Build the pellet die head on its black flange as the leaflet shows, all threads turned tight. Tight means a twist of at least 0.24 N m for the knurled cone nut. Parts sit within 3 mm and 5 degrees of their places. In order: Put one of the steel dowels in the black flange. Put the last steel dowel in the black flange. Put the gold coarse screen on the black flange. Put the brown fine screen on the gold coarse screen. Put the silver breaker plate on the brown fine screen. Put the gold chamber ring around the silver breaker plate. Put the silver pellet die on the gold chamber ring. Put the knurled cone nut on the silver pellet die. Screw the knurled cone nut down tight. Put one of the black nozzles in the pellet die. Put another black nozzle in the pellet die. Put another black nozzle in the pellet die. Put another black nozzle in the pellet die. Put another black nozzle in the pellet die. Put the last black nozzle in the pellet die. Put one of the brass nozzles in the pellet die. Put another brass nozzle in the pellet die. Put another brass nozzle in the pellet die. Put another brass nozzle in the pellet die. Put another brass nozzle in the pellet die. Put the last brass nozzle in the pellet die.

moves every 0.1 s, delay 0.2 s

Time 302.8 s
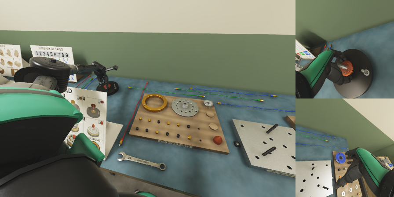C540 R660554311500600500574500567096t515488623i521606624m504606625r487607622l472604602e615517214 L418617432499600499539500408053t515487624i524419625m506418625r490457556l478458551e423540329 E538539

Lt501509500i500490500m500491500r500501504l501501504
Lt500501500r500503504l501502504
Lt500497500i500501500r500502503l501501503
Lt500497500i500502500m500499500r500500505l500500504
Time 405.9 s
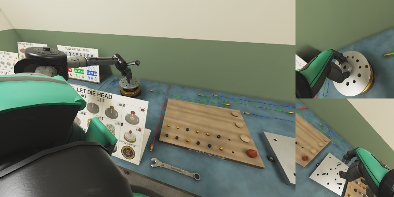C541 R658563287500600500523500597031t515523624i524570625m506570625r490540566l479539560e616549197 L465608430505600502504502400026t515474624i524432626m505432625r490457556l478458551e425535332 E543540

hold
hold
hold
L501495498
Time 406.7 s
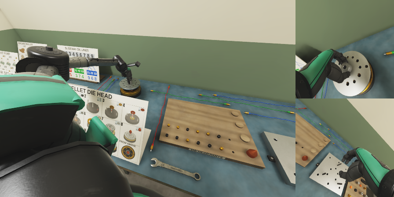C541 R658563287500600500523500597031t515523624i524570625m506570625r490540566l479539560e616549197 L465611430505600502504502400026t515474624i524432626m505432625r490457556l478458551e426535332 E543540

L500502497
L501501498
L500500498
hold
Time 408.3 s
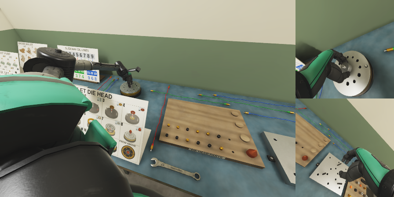C541 R658563287500600500523500597031t515523624i524570625m506570625r490540566l479539560e616549197 L465619430505600502504502400026t515473624i524432626m505432625r490457556l478458551e428537334 E543540

Lt501489498i499506499m500506498
Lt501500500i500499500m500499500
Lt500501500i500499500m500499500
L500502498t500501500i500498500m500499500
Lt500502500i500498500m500498500
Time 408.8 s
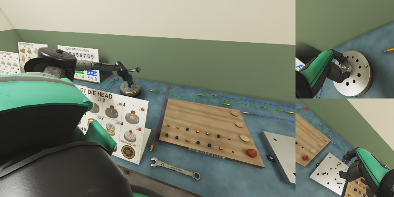C541 R658563287500600500523500597031t515523624i524570625m506570625r490540566l479539560e616549198 L465619431505600503504503400029t514475624i524431626m505431625r490457556l478458551e429537335 E543540

Lt501506500i500495500m501495500r500501501l500501501
Lt501511500i500490500m501488500r500500503
Li500492500m501489500r500501504l501502505
Lt500507500m501495500r500503505l501501504
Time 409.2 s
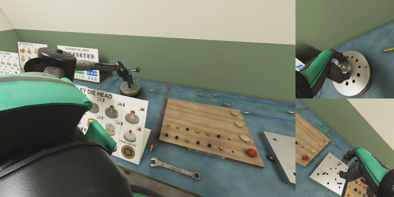C541 R658563287500600500523500597031t515523624i524570625m506570625r490540566l479539560e616549197 L465619430505600502504502400033t514477624i524429626m505428625r490457556l478458551e429537334 E543540

Li499500500m500502500r500502506l501501506
Lm500503500
Lr500499503l500501503
Lr500500502l500500502
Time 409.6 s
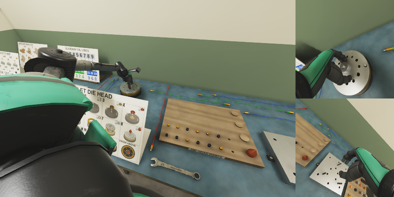C541 R658563287500600500523500597031t515523624i524570625m506570625r490540566l479539560e616549197 L465619430505600502504502400052t515487624i524420626m506418625r490460562l479460556e429537334 E543540

Lt500501500
Lt500499500
L500499500
L500494500
L500487500
L500480500t500499500
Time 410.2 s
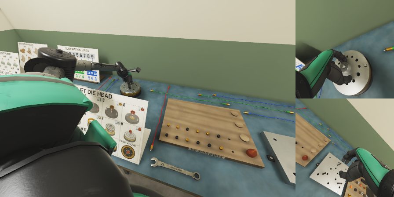C541 R658563287500600500523500597031t515523624i524570625m506570625r490540566l479539560e616549197 L465619430504600502504502400051t515487624i523421626m506420625r490460566l478461560e429537335 E543540

L500477500
L508478498500502500500
L517482495500504500500
L531488489500507500500
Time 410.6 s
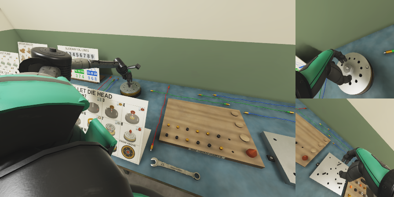C541 R658563287500600500523500597031t515523624i524570625m506570625r490540566l479539560e616549197 L465612430505600502504502400050t515486624i523421626m506420625r490460566l478461560e426536333 E543540

L543492484500510500500
L554495479500514500500
L559497475500515500500
L561498471499516501500
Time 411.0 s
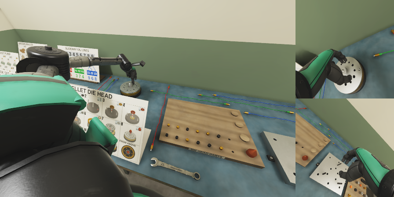C541 R658563287500600500523500597031t515523624i524570625m506570625r490540566l479539560e616549197 L476607426505600502495502400050t515486624i523421626m506420625r490460566l478461560e426535333 E543540

L560499469499516501500
L559500468500516500500e517495508
L558501467500516500500
L558500466500516500500
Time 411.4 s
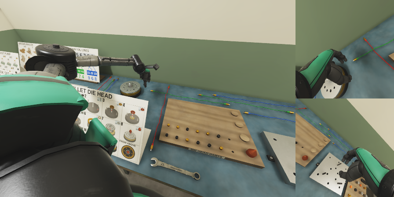C541 R658563287500600500523500597031t515523624i524570625m506570625r490540566l479539560e616549197 L500606415504600500473501404050t515486624i523421626m506420625r490460566l478461560e431535336 E543540

L557501464499516500500
L555501463499516500500e526496508
L555502462500516500500
L554502461500516500500
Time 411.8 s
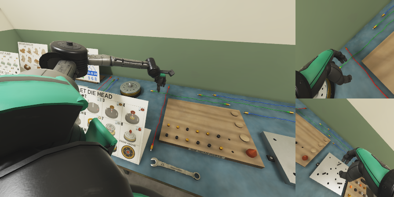C541 R658563287500600500523500597031t515523624i524570625m506570625r490540566l479539560e616549197 L521607403503600500455502411050t515486624i523421626m506420625r490460566l478461560e440534339 E543540

L553503459500516500500
L552502458500516500500e532498504
L551502457500516500500e535499503
L550502456500516500500e535498501
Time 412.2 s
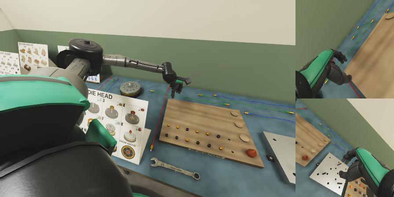C541 R658563287500600500523500597031t515523624i524570625m506570625r490540566l479539560e616549197 L547608386502600499434501425050t515486624i523421626m506420625r490460566l478461560e452533342 E543540

L549504455500516500500e536500499
L548503454500516500500
L547504453500516500500
L546505452500516500500
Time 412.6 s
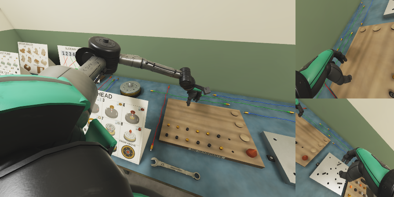C541 R658563287500600500523500597031t515523624i524570625m506570625r490540566l479539560e616549197 L567609368501600499418501442050t515486624i523421626m506420625r490460566l478461560e467532343 E543540

L545505451500516500500e541504490
L544504450500515500500e542502487
L542505449501515500500
L541506448501516500500
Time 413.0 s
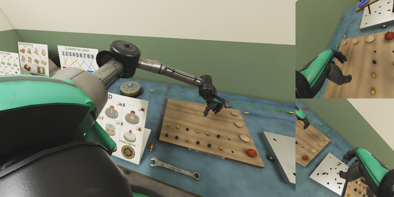C541 R658563287500600500523500597031t515523624i524570625m506570625r490540566l479539560e616549197 L584611351500600499409500459050t515486624i523421626m506420625r490460566l478461560e484535340 E543540

L539506447501516500500
L537507448500515500500e536512477
L534507450500514499500e535510475
L528508456500512499500
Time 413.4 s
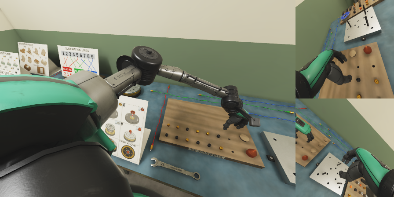C541 R658563287500600500523500597031t515523624i524570625m506570625r490540566l479539560e616549197 L604613327499600500401499483050t515486624i523421626m506420625r490460566l478461560e500538333 E543540

L522507464500509499500
L513509475500506500500
L508508484500504500500
hold
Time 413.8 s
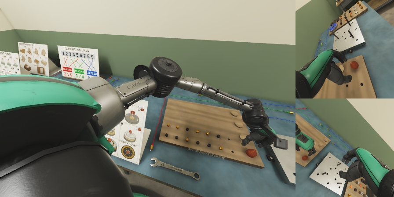C541 R658563287500600500523500597031t515523624i524570625m506570625r490540566l479539560e615549198 L616617309499600500400499501050t515486624i523421626m506420625r490460566l478461560e512543323 E543540

L501501497
hold
hold
hold
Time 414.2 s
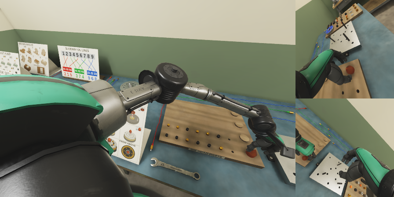C541 R658563287500600500523500597031t515523624i524570625m506570625r490540566l479539560e615549197 L618619305499600500400499504050t515486624i523421626m506420625r490460566l478461560e515545320 E543540

hold
L500501501
L499502502
L499502502
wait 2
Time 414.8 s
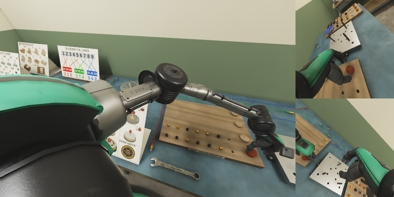C541 R658563287500600500523500597031t515523624i524570625m506570625r490540566l479539560e616549197 L618619305499600500400499504050t515486624i523421626m506420625r490460566l478461560e515545320 E543540

hold
L500511501501500499500t500496500i500506499m500505500
L500521502501499498500t500495500
L500523501t500495500i500506500m500505500
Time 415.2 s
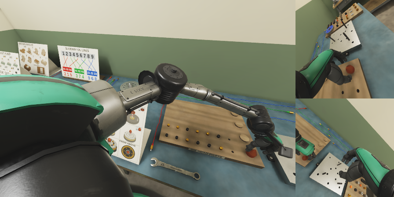C541 R658563287500600500523500597031t515523624i524570625m506570625r490540566l479539560e616549197 L618620306499600500400499504050t515486624i523421626m506420625r490460566l478461560e515546320 E543540

L500515500t500496500i500504500m500505500
L500507500t500496500i500504500m500505500
Lt500496500i500505500m500505500
Lt500496500i500505500m500505500
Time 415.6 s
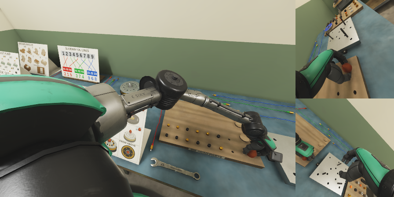C541 R658563287500600500523500597031t515523624i524570625m506570625r490540566l479539560e615549197 L618628306501600501400501503037t515480624i523429625m506427625r490460566l478461560e515550319 E543540

Lt500496500i501500500m500505500
Lt499495500i500498500m500505500
Lt500497499i500503499m500502499
Lt501489497i499508498m500505497r500500498l500500498
Lt501481495i499511498m500509496r500500497l501500497
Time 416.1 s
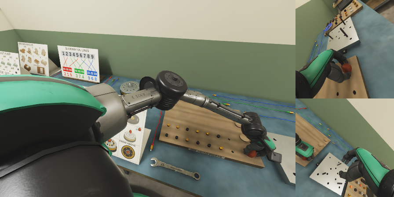C541 R658563287500600500523500597031t515523624i524570625m506570625r490540566l479539560e616549197 L618628306501600501400501503029t515476625i524431625m506433626r490460566l478461560e515550319 E543540

Lt502479494i499510498m500510496
Lt501486497i499506499m500506498r500500497l501499497
Lr500500497
Ll500500498
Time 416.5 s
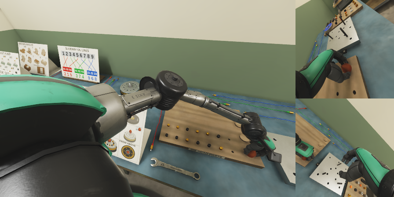C541 R658563287500600500523500597031t515523624i524570625m506570625r490540566l479539560e615549197 L618628306501600501400501503026t515475624i524434625m506434625r490460564l479461557e515550319 E543540

Lr500500497l500500498
L501499499
Lr500499497l500499498
hold
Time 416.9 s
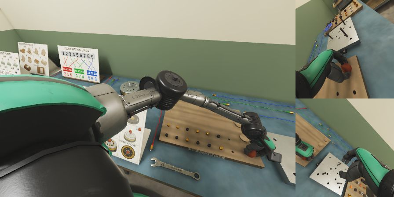C541 R658563287500600500523500597031t515523624i524570625m506570625r490540566l479539560e616549197 L618628306501600501400501503026t515475624i524434625m506433625r490460560l479460554e515550319 E543540

hold
L499494500i499507498r499499498l500499498e500494502
L498488501500499500500e498489505
L490483508499492500500t502485496m500507498r500499499e490482514
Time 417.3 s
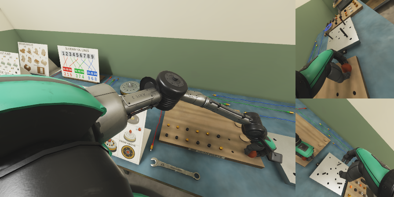C541 R658563287500600500523500597031t515523624i524570625m506570625r490540566l479539560e615549197 L618628306501600501400501503026t515475624i524433625m506433625r490459557l479459552e515550318 E543540

L478483517499484500500t502486496r500498499e482477522
L465484528500475500500t502484496i499508498
L456485535500469500500t501482495i499509498m500509497
L451487540500465500500t501480494i499510497m499510496e465485526
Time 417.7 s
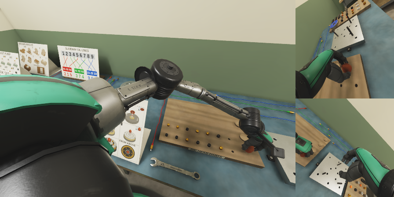C541 R658563287500600500523500597031t515523624i524570625m506570625r490540566l479539560e615549198 L612622311501600500401501488026t516475624i524433625m506433625r490457556l478458551e512544324 E543540

L448488542500464500500e463488523
L447489543499465501500i498510497e462490520
L447490543499467501500e463492517
L447491544500469501500e464493514
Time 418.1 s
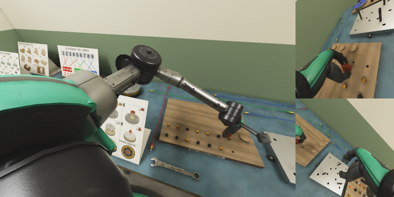C541 R658562287500600500523500597031t515523624i524570625m506570625r490540566l479539560e616549197 L595617324502600501414502449025t516474624i524434625m506434625r490457555l478458551e497537334 E543540

L446491544500471501500e462494512
L446491544500472501500e460494510
L446492544500474501500e462495507
L446493544500476501500e462496505
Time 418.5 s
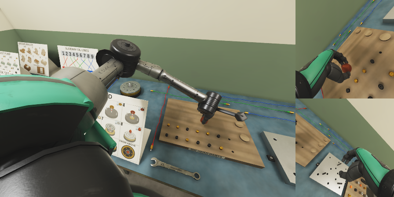C541 R658563287500600500523500597031t515523624i524570625m506570625r490540566l479539560e615549197 L574613342502600501444502417025t516474624i524434625m505434625r490457555l478458551e481534341 E543540

L446493544500477501500e462496503
L446495544499478501500e462498501
L447493544500480501500e462498499
L446493544500482501500e463499497
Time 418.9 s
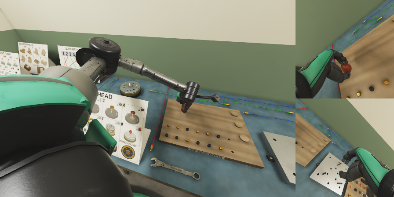C541 R658563287500600500523500597031t515523624i524570625m506570625r490540566l479539560e616549197 L549611362501600501479501402025t516474624i524434625m505434625r490457555l478458551e465533343 E543540

L446494543500483501500e464500495
L446493544500484500500e465502493
L447493544500485500500e470500493
L446495544500486501500
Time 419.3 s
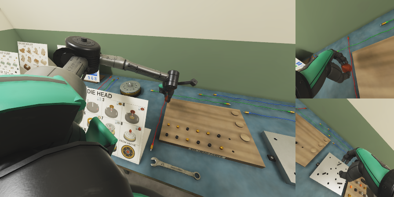C541 R658562287500600500523500597031t515523624i524570625m506570625r490540566l479539560e616549197 L527608379501600501505501400025t516474624i524434625m505434625r490457555l478458551e449532342 E543540

L447496543500487501500
L447494544501488500500
L447496543501489500500
L446497543500490501500e486501494
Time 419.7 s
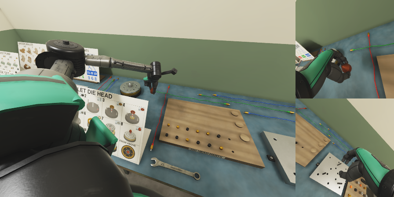C541 R658562287500600500523500597031t515523624i524570625m506570625r490540566l479539560e616549197 L505606397501600500524500403025t516474624i524434625m505434625r490457555l478458551e437533338 E543540

L447497543500490501500e493499497
L449497543501491500500e496500498
L451499540501492500500e498501499
L458501534501494500500
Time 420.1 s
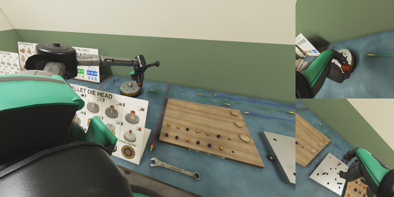C541 R658563287500600500523500597031t515523624i524570625m506570625r490540566l479539560e616549197 L483605415500600500538500407025t516474624i524434625m505434625r490457555l478458551e431534336 E543540

L466502528501496501500
L477504519500497501500
L486505512
L494503505501499500500
